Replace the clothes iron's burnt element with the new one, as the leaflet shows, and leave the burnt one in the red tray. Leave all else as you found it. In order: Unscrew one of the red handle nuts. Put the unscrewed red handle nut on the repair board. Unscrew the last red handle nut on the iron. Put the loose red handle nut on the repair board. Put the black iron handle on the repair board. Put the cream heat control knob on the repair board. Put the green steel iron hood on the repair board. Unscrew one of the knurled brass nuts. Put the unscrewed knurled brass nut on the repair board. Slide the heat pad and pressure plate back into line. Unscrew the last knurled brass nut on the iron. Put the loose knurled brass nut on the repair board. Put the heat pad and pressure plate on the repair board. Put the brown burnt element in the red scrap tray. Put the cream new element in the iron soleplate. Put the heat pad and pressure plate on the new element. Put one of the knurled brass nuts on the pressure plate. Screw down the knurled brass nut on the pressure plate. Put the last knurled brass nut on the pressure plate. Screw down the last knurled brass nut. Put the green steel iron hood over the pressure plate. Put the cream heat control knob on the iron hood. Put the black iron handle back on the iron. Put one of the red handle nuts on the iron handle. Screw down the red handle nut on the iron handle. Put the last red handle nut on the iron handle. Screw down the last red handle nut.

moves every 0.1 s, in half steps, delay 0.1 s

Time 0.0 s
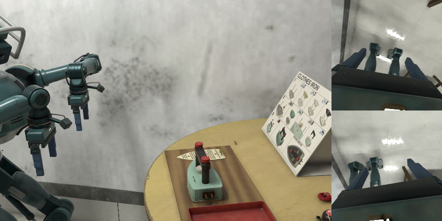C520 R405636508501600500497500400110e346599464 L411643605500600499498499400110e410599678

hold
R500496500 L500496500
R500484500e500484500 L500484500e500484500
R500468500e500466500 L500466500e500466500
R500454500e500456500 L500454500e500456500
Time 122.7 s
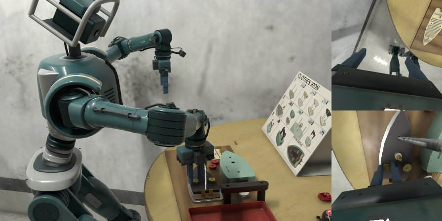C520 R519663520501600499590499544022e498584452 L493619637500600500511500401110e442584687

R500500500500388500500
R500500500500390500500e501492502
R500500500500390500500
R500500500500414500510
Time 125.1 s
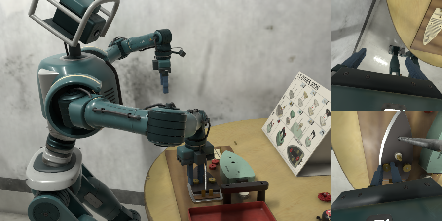C520 R519663520500600500589500545022e498584452 L493619637500600500511500401110e442584687

R500500500500390500500e502494504
R500500500500390500500
R500500500502390499500
R500500500502414499510
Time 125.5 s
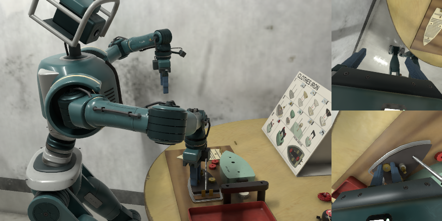C520 R519663520501600499527501596022e498583452 L493619637500600500511500401110e442584687

R500500500500458500506
hold
hold
R500500500500526500500e500494500
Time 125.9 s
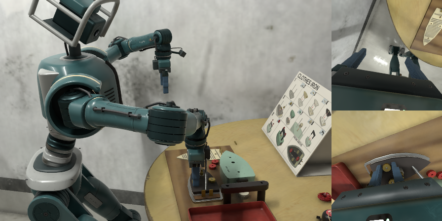C520 R519663520501600499498501600028e498583452 L493619637500600500511500401110e442584687

R500500500500570500500
R501500502500600500500
R500500500500608500500e499502498
R499500498500610500500
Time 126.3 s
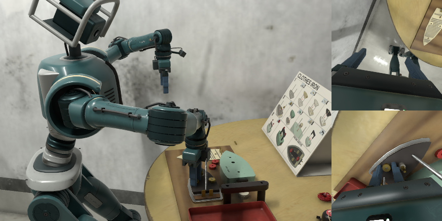C520 R519663520501600499551500586028e498583452 L493619637500600500511500401110e442584687

R500500500500612500500
R500500500500610500500e499502498
R503500501500610500500
R500500500500586500472
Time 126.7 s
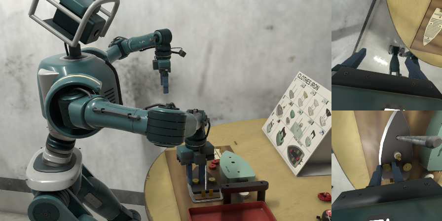C520 R519663520501600500598499520028e497584452 L493619637500600500511500401110e442584687

R500500500498542501500
hold
hold
R500500500500474500500
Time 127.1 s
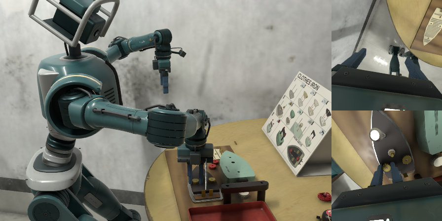C520 R519663520500600499600499491022e498585452 L493619637500600500511500401110e442584687

R500500500502430499500e500494504
R500500500502400499500 Le500500500
R500500500500390500500
R500500500500388500500
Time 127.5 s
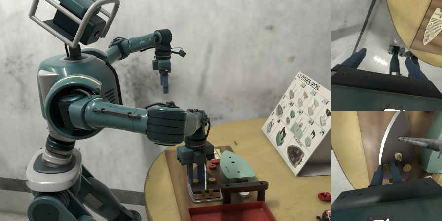C520 R519663520501600499589500545022e498583452 L493619637500600500511500401110e442584687

R500500500500390500500
R500500500500390500500
R500500500500390500500e501494502
R500500500500414500500
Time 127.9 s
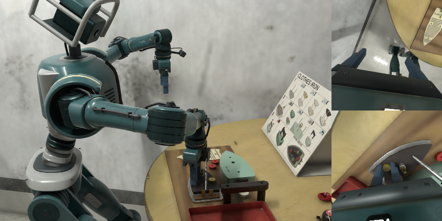C520 R519663520501600499527501596022e498583452 L493619637500600500511500401110e442584687

R500500500500458500500
hold
hold
R500500500500500500510
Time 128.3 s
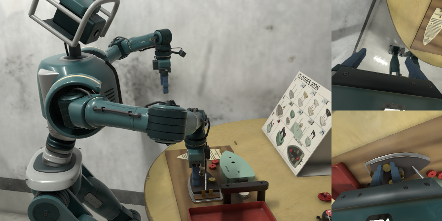C520 R519663520501600499498501600022e498583452 L493619637500600500511500401110e442584687

R500500500500500500506
hold
hold
R500500500500508500500
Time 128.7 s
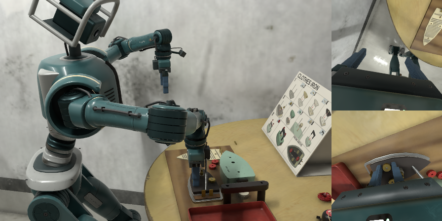C520 R519663520501600499498501600028e498583452 L493619637500600500511500401110e442584687

R500500500500546500500
R500500500500588500500
R500500500500606500500e500498500
R500500500500610500500
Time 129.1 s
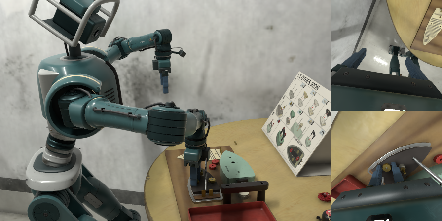C520 R519663520501600499541500591028e498584452 L493619637500600500511500401110e442584687

R500500500500610500500
R500500500500610500500
R500500500500610500500e499502498
R500500500500604500472
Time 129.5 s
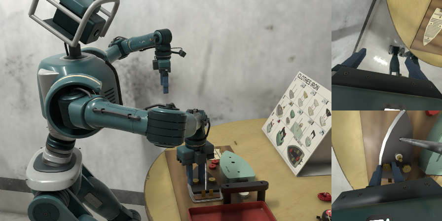C520 R519663520501600500595499531028e498584452 L493619637500600500511500401110e442584687

R500500500500564500500
R500500500500522500500
hold
R500500500500492500500
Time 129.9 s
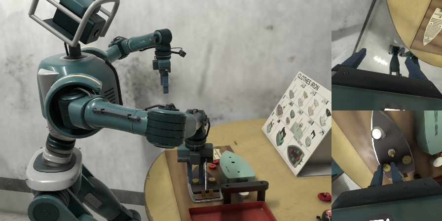C520 R519663520501600500600499492022e497585452 L493619637500600500511500401110e442584687

R500500500500454500500
R500500500500412500500e502492504
R500500500500392500500
R500500500500390500500
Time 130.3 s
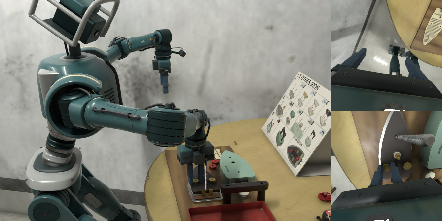C520 R519663520501600500593499535022e498584452 L493619637500600500511500401110e442584687

R500500500500390500500e501494502
R500500500500390500500
R500500500500390500500
R500500500500398500510
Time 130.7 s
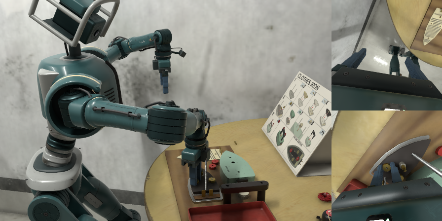C520 R519663520501600499537500593022e498583452 L493619637500600500511500401110e442584687

R500500500500436500506e501492502
R500500500500476500500
hold
R500500500500508500500
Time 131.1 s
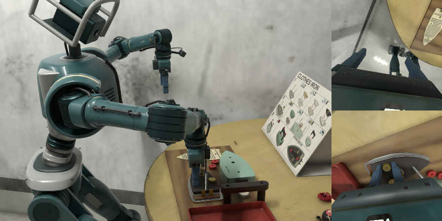C520 R519663520501600499498501600028e498582452 L493619637500600500511500401110e442584687

R500500500500548500500
R500500500500588500500
R500500500500606500500
R500500500500610500500e499502498
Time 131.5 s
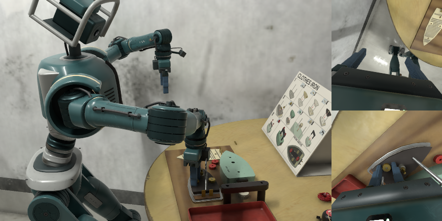C520 R519662520501600499541500591028e498583452 L493619637500600500511500401110e442584687

R500500500500612500500
R500500500500612500500
R500500500500610500500e499502498
R500500500500602500472
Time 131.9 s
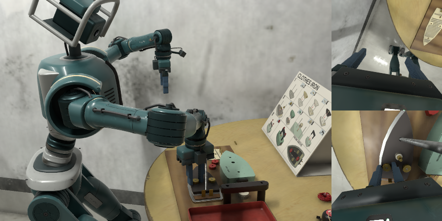C520 R519663520501600500595499530028e497584452 L493619637500600500511500401110e442584687

R500500500500564500500
hold
R500500500500504500500
R500500500500494500500
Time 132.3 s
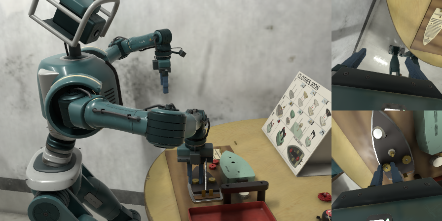C520 R519662520501600500600499492022e497585451 L493619637500600500511500401110e442584687

R500500500500454500500
R500500500500410500500e502490504
R500500500500392500500
R500500500500390500500
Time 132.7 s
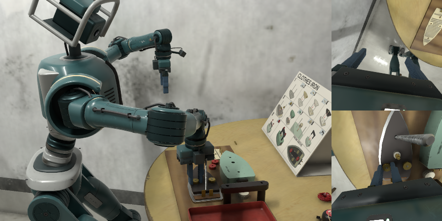C520 R519662520501600500593499536022e497584452 L493619637500600500511500401110e442584687

R500500500500390500500
R500500500500390500500e501494502
R500500500500390500500
R500500500500396500510
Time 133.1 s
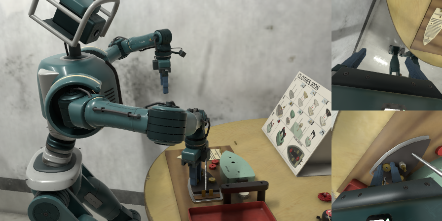C520 R519662520501600500536500593022e498583452 L493619637500600500511500401110e442584687

R500500500500436500506
R500500500500478500500
hold
R500502500500508500500
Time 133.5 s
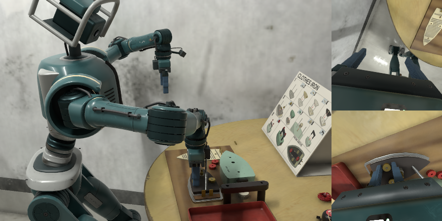C520 R519662520501600499498501600028e498583452 L493619637500600500511500401110e442584687

R500502500500548500500e501496502
R500500500500588500500
R500498500500606500500
R500500500500610500500e499500498
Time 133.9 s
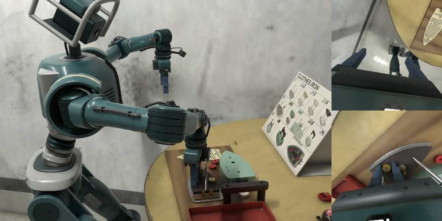C520 R519663520501600500541500591028e498583452 L493619637500600500511500401110e442584687

R500500500500612500500
R501500502500610500500
R500500500498610501500
R502500499498604501472e502502504
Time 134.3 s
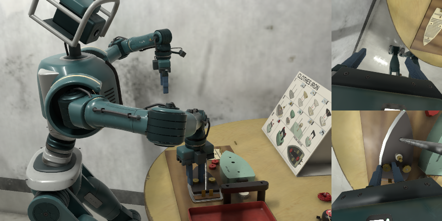C520 R519663520501600500595499531028e498584452 L493619637500600500511500401110e442584687

R500500500500564500500
R500500500500522500500
hold
hold
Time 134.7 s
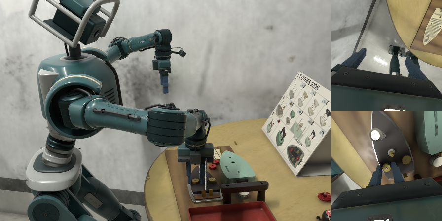C520 R520663520501600499600499492028e498584452 L493619637500600500511500401110e442584687

hold
hold
hold
R500500500500492500500
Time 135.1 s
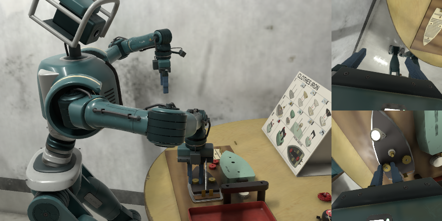C520 R519663520500600499600500492022e498584452 L493619637500600500511500401110e442584687

R500500500502454499500
R500500500502412499500
R500500500500394500500e503494505
R500500500500390500500
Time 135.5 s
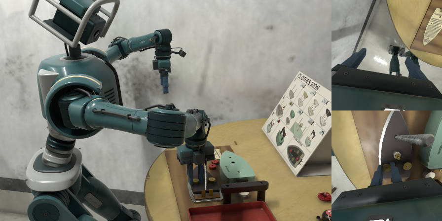C520 R519663520500600500593500535022e497585452 L493619637500600500511500401110e442584687

R500500500500390500500
R500500500502390499500e500492500
R500500500502388499500
R500500500500396500500
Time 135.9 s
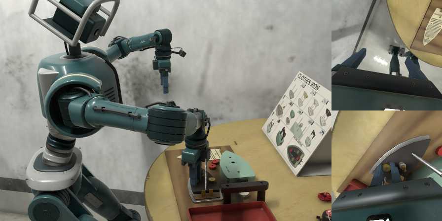C520 R519663520501600499537500593022e498583452 L493619637500600500511500401110e442583688

R500500500500436500500
R500500500500478500500
hold
hold
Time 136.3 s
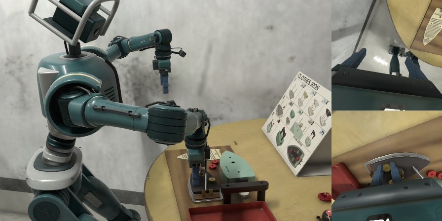C520 R519663520501600499498501600022e498583452 L493619637500600500511500401110e442583688

R500500500500500500510
R500500500500500500506
hold
hold
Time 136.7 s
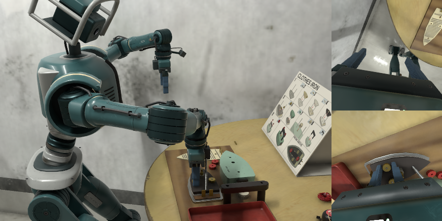C520 R519663520501600499498501600028e498583452 L493619637500600500511500401110e442583688

R500500500500508500500
R500500500500546500500
R500500500500588500500
R500500500500608500500e499502498
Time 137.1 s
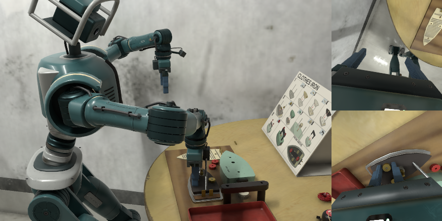C520 R519662520501600499522500598028e498583452 L493619637500600500511500401110e442583688

R500500500500610500500
R500500500500610500500
R500500500500610500500
R500500500500610500500e500500500
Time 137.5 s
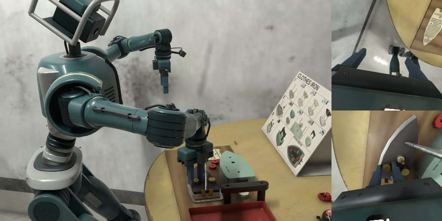C520 R519663520501600500587499550028e497584451 L493619637500600500511500401110e442583688

R500500500498604501472
R501500502498564501500
R501500502500522500500
hold
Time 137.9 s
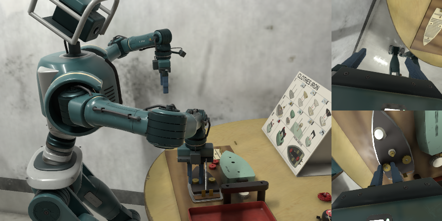C520 R519662519500600499600499492022e498585452 L493619637500600500511500401110e442583688

R501500502500492500500
R501500502502452499500
R501500502502410499500
R501500502500392500500e503492505
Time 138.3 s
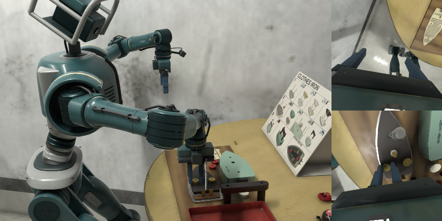C520 R519662519501600499599499515022e497585451 L493619637500600500511500401110e442583688

R501500502500390500500
R501500502500390500500
R500500500500388500500e501492502
R500500500501388502500
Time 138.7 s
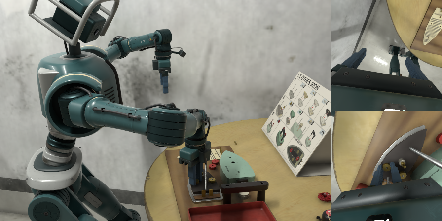C520 R520662520501600499555500583022e498584452 L493619637500600500511500401110e442583688

R498500501501398502510
R500500500500436500506
R500500500
hold
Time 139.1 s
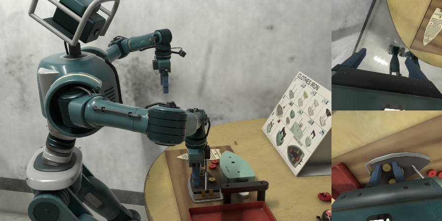C520 R520662520501600499498501600028e498583452 L493619637500600500511500401110e442583688

R500500500500508500500
R500500500500546500500e501496502
R500500500500588500500
R500500500500608500500
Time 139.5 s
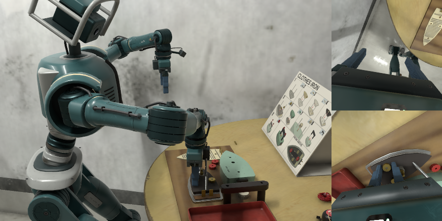C520 R519662520501600499522501598028e498583452 L493619637500600500511500401110e442583688

R500502500500610500500e499506498
R500500500500610500500
R500500500500610500500
R500500500500610500500e498504496
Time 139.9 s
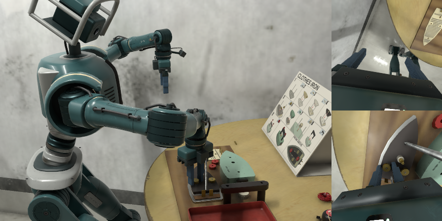C520 R519662520501600499587500549028e498584452 L493619637500600500511500401110e442583688

R500500500500602500472
R500500500500564500500
R500500500500524500500
hold
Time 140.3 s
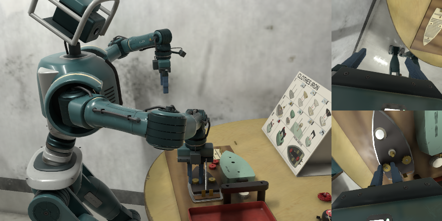C520 R519662520501600500600499492022e497586451 L493619637500600500511500401110e442583688

R500500500500492500500
R500500500500452500500e502492504
R500500500500412500500
R500500500500394500500
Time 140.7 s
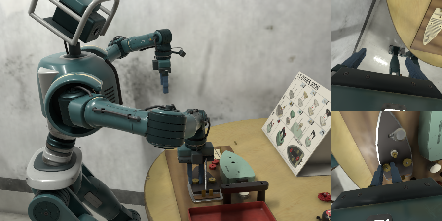C520 R519662520501600500599499516021e497585451 L493619637500600500511500401110e442583688

R500500500500390500500e502494504
R500500500500388500500
R500500500500390500500
R500500500500390500500e502494504
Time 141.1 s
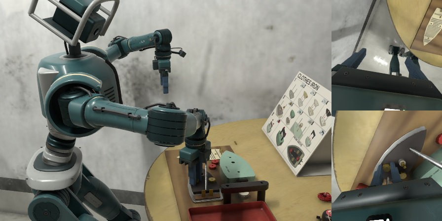C520 R519662520501600499555500584021e498584452 L493619637500600500511500401110e442583688

R500500500500396500510
R500500500500436500507
R500500500500478500500
hold
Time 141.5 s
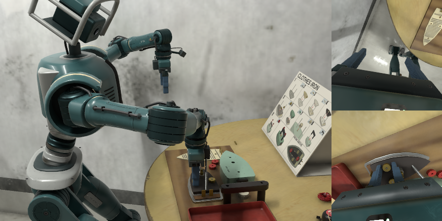C520 R519662520501600499498501600028e498583452 L493619637500600500511500401110e442583688

R500500500500508500500
R500500500500546500500
R500500500500588500500e499500498
R500500500500608500500
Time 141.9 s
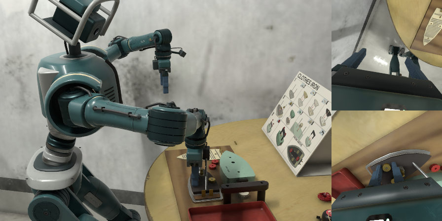C520 R519662520501600499522501598028e498584452 L493619637500600500511500401110e442583688

R500500500500610500500
R500500500500610500500e499502498
R500500500500612500500
R500500500500612500500
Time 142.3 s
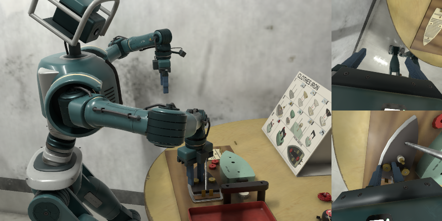C520 R519662520501600500587499550028e497584452 L493619637500600500511500401110e442583688

R500502500500602500472e499506498
R500500500500564500500
hold
hold
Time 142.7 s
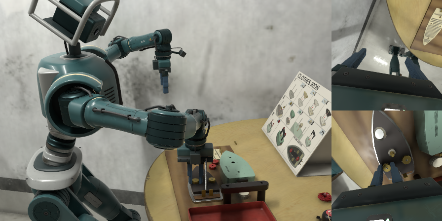C520 R519662520501600500600499492021e497585451 L493619637500600500511500401110e442583688

R500500500500492500500
R500500500500454500500
R500500500500412500500e502492504
R500500500500392500500
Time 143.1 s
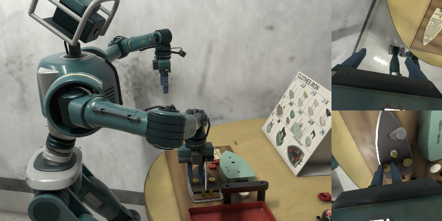C520 R519662520501600500599499516020e497585451 L493619637500600500511500401110e442583688

R500500500500390500500
R500500500500390500500e502494504
R500500500500390500500
R500500500500390500500
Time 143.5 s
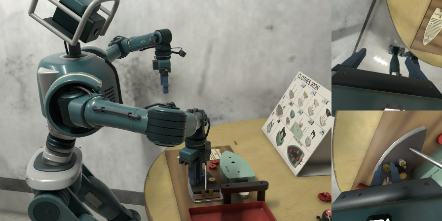C520 R519662520501600500555500584020e498584452 L493619637500600500511500401110e442583688

R500500500500398500500e502492504
R500500500500436500500
R500500500500476500500
hold
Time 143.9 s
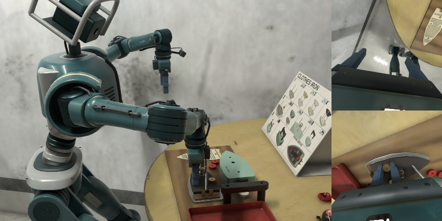C520 R519662520501600499499501600020e498582452 L493619637500600500511500401110e442583688

hold
R500500500500500500510
R500500500500500500508
hold
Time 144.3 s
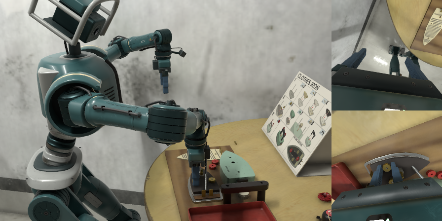C520 R519662520501600499498501600029e498582452 L493619637500600500511500401110e442583688

hold
R500500500500508500500
R500500500500548500500
R500500500500588500500
